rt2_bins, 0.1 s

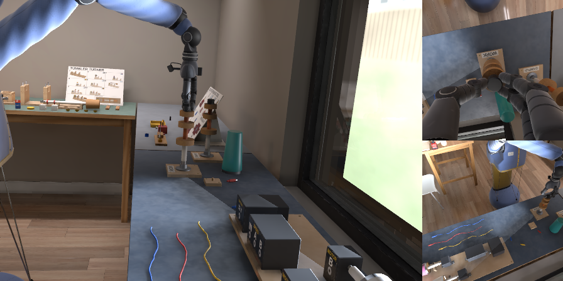R 871 -64 277, 1 3 -100, 25 97 4, 19, tips 0 -20 175, 15 22 178, -15 21 178. Base. Camera 680 -1749 529, 17 96 -22, 98 -16 7

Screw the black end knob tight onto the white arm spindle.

0 128 129 128 128 128 128 248 128 128 128 128 128 128 128 128 128 128 128 128
